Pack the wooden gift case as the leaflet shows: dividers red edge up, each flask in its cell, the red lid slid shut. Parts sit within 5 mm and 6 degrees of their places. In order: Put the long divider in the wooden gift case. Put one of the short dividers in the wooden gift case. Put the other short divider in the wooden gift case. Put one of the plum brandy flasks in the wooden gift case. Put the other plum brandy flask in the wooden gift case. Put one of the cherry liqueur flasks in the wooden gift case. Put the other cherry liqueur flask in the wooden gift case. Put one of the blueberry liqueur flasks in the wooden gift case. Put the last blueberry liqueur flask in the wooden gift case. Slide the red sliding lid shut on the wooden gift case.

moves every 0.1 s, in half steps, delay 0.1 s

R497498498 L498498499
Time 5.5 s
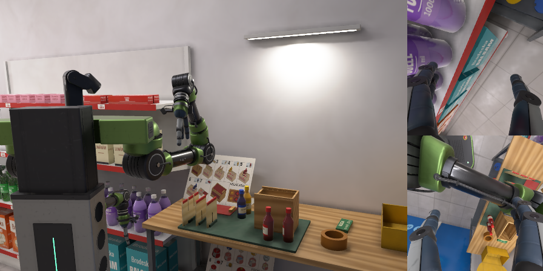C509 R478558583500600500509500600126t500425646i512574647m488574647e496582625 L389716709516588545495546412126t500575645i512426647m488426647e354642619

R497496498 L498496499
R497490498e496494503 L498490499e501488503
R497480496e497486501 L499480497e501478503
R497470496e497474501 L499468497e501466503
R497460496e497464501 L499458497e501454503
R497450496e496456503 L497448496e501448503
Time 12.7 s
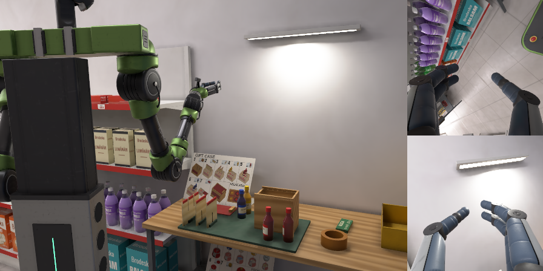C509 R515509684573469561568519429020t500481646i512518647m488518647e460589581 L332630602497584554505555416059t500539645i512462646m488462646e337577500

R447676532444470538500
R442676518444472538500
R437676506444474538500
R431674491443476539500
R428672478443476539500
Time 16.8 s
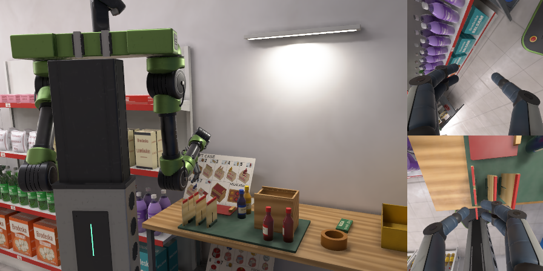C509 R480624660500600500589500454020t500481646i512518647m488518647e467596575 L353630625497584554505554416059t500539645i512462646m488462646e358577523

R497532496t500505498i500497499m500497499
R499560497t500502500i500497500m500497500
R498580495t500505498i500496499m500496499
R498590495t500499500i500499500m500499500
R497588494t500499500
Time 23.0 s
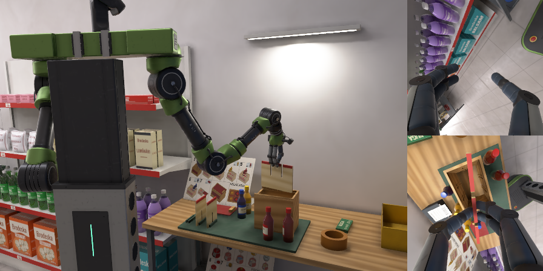C509 R584600634496600495432493427001t500490644i512508646m488508646e507585590 L353630625497584554505555416059t500539645i512462646m488462646e359577523

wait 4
R497496498
hold
hold
R497496498
Ri500488494
hold
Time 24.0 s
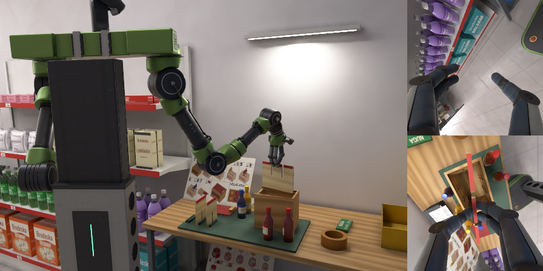C509 R585600634496600495431494428001t500490644i512508646m488508646e507585590 L353630625497584554505555416059t500539645i512462646m488462646e359577523

hold
R496508500498502499500
R495518502
R495530502
R496532500498498499500
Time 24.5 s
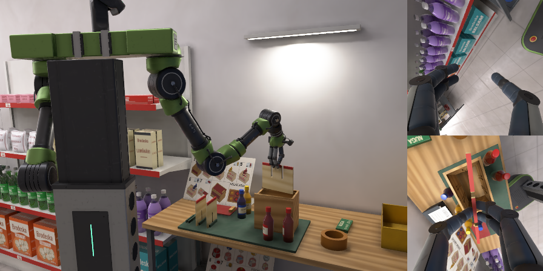C509 R584602634496600494431493428001t500490644i512508646m488508646e506585590 L353630625497584554505555416059t500539645i512462646m488462646e358577523

R496530500500490500500
R497526498500480500500
R497522498500472500500
R497518496500468500500
R497514498500468500500
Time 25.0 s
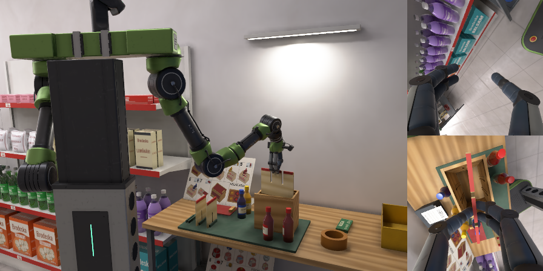C509 R584608634497600493439493421001t500490644i512508646m488508646e504586589 L353630625497584554505555416059t500539645i512462646m488462646e358577523

R497514498500470500500
R498518499500478500500
R498522499
R498528499
R497530498
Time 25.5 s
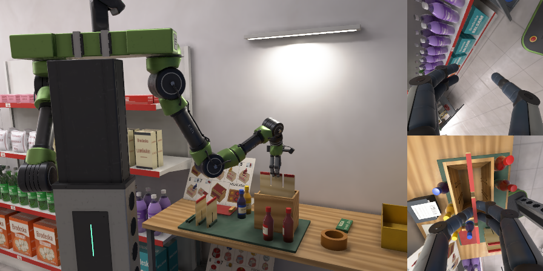C509 R584612634498600493453493412001t500490644i512508646m488508646e504586588 L353630625497584554505555416059t500539645i512462646m488462646e359577523

R497522498
hold
R498502499
hold
hold
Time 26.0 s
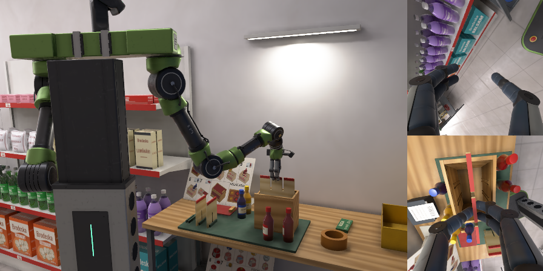C509 R584616634498600493453493412001t500490644i512508646m488508646e503587587 L353630625497584554505555416059t500539645i512462646m488462646e358577523

hold
R498516499501500498500
R498538499504500497500
R497564498505500498500
R497580498506500497500
R497590498506502497500
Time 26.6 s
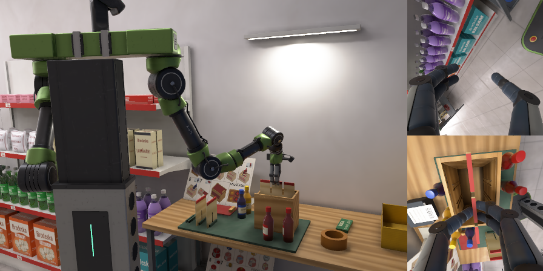C509 R584623634498600495453494412001t500490644i512508646m488508646e501588586 L353630625497584554505555416059t500539645i512462646m488462646e358577523

R497592498506500497500
R497582498506500497500
R497568496507500495500
R497552498
R497540498506500497500
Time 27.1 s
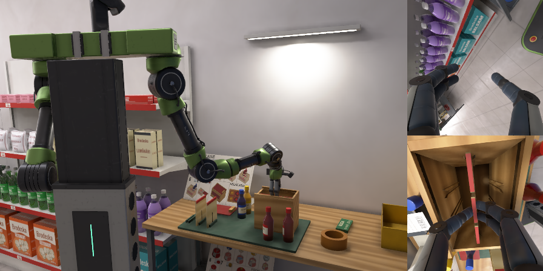C509 R584641634500600499453499412001t500490644i512508646m488508646e497590584 L353630625497584554505555416059t500539645i512462646m488462646e358577523

R498522499504500497500
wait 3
Rt500509496i500491496m500491496
Rt500503499i500497499m500497499
R497496501t500499500i500501500m500501500
R497492501t500498500i500502500m500502500
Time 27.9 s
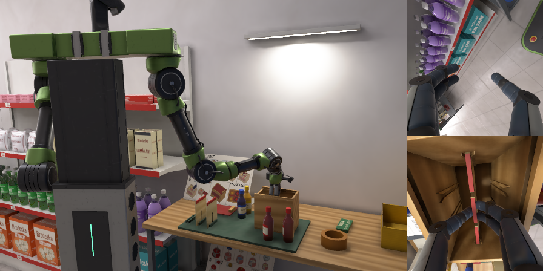C509 R584645634502600501453501412002t500489645i512508646m488508646e496591583 L353630625497584554505555416059t500539645i512462646m488462646e358577523

R498476499t500497500i500503500m500503500
R498454499500498500500m500503500
R491422500500488500500i500502500m500502500
R482402504502472501500t500497500i500505500m500505500
R467412506501444503500t500495500i500507500m500506500
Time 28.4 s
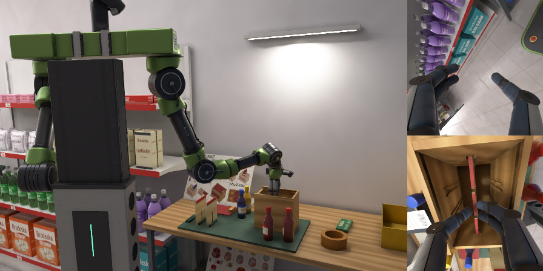C509 R583637634502600501456502410009t500486645i512511646m488512647e496591583 L353630625497584554505555416059t500539645i512462646m488462646e358577523

R453440510501416503500m500506500
R443472512500398504500
R439492514500390504500
R438502516500388504500
R438506516500390504500t500499500
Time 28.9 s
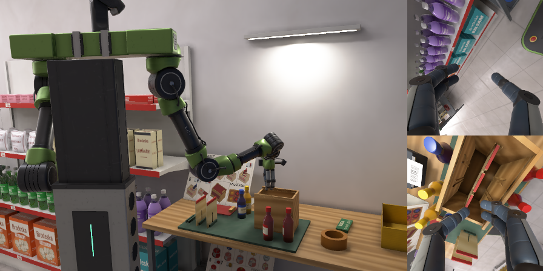C509 R574628636499600501517501401020t500481645i512518646m488518647e499589584 L353630625497584554505555416059t500539645i512462646m488462646e358577523

R437508515504398493500t500499501
R433510513508410482500
R431510512514420467500
R430510511516426456500
R430508511513422448500
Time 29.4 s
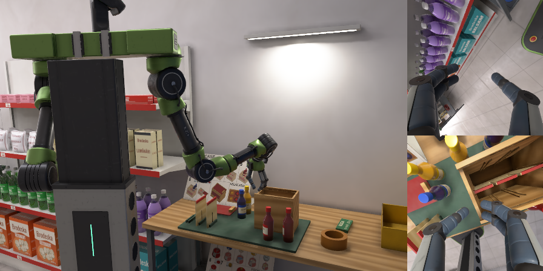C509 R561630639510599507575497434021t500480646i512518646m488518647e495590585 L353630625497584554505555416059t500539645i512462646m488462646e358577523

R432510510507416442500
R434510511497406436500
R436510512489398434500
R444508510483404440500
R455506507481416453500
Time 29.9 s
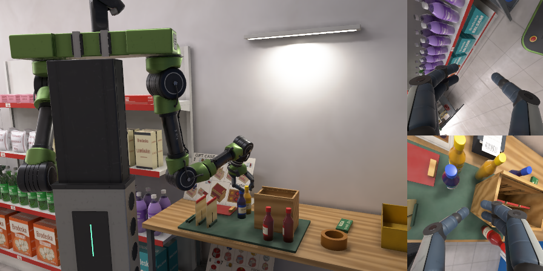C509 R548632642542587525591459491021t500480646i512518646m488518647e475596577 L353630625497584554505555416059t500539645i512462646m488462646e358577523

R462504506479426460500
R467504506477430464500
R469504506475430467500
R469506506471430470500
R469504506469430473500
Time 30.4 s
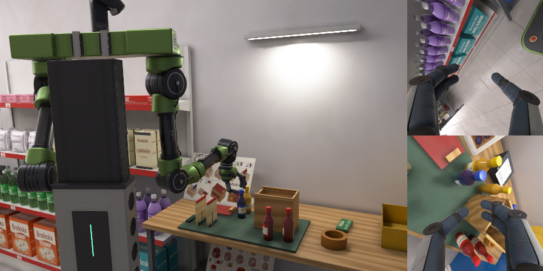C509 R541633644548579537566439544021t500480646i512518646m488518647e467597571 L353630625497584554505555416059t500539645i512462646m488462646e358577523

R467504506465426473500
R458506509454412472500
R452506512442396472500
R446506515436390475500
R443506516434392483500
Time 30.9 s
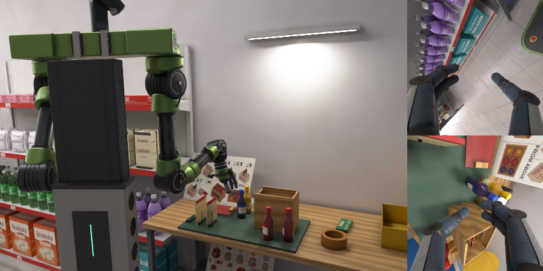C509 R533634646540583540512452587021t500480646i512518646m488518647e465597569 L353630625497584554505555416059t500539645i512462646m488462646e358577523

R441508515436402492500
R441508515441410499500
R441508515447418505500
R443506516453424510500
R443508516462424511500
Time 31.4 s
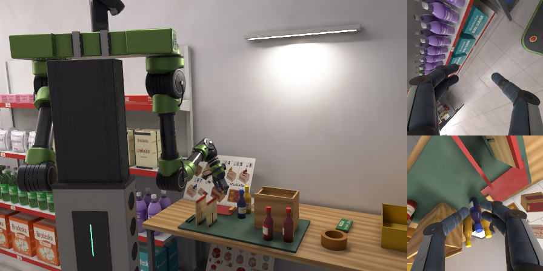C509 R520636649521595522448492585021t500480646i512518646m488518647e466597573 L353630625497584554505555416059t500539645i512462646m488462646e358577523

R447508514474426510500
R456506509485432506500
R465504505495442502500
R477502503500462500500
R488500500500480500500
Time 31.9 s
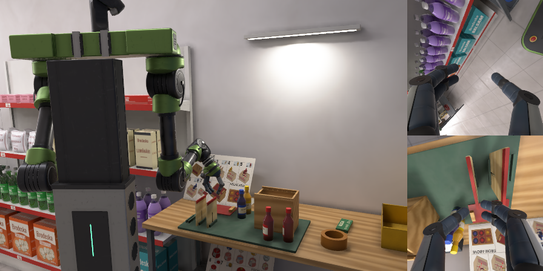C509 R510638651508599513414500551021t500480646i512518646m488518647e466597572 L353630625497584554505555416059t500539645i512462646m488462646e358577523

hold
hold
hold
hold
hold
hold
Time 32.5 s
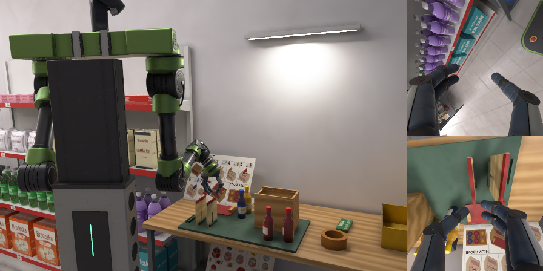C509 R509638652508599514411500546021t500480646i512518646m488518647e465597571 L353630625497584554505555416059t500539645i512462646m488462646e358577523

R501500498
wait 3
R499520497t500503500i500497500m500497500
R500540496t500505498i500497499m500497499
R499552493t500503500i500498500m500497500
R500548496t500505498i500497499m500497499
R499534497t500502501i500498501m500498501
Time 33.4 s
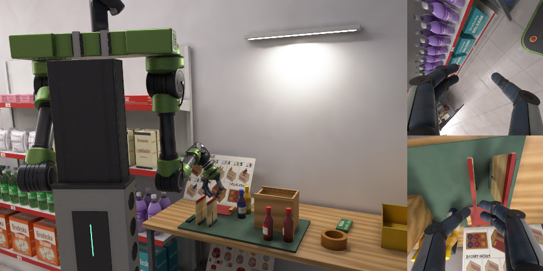C509 R510643651507599514411500546015t500484645i512516646m488516646e465597570 L353630625497584554505555416059t500539645i512462646m488462646e358577523

Rt500504500i500496500m500496500
R500506500t500503501
R500502500t500504500i500495500m500495500
Rt500505500i500496500m500495500
Rt500505500i500496500
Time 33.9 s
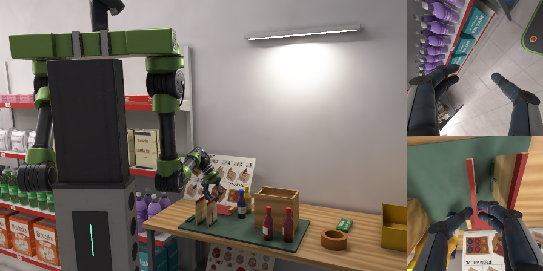C509 R510647651508599514411500546006t500488645i512512646m488512646e465597569 L353630625497584554505555416059t500539645i512462646m488462646e358577523

Rt500499500i500498500m500499500
Rt500505497i500496498m500496498
Rt500511494i500492496m500491496
Rt500516492i500489495m500489495
Rt500514493
hold
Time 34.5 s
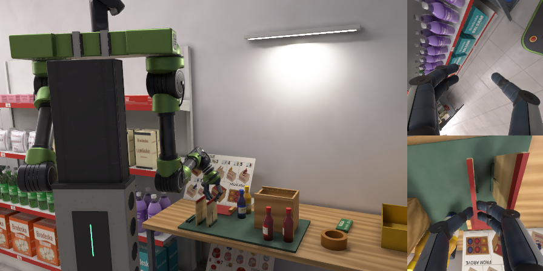C509 R510648651507599514411500546001t500491644i512509646m488509646e465597569 L353630625497584554505555416059t500539645i512462646m488462646e358577523

Rt500513494
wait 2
R498484499
R498466499
R498438499
R500414500
R500400500
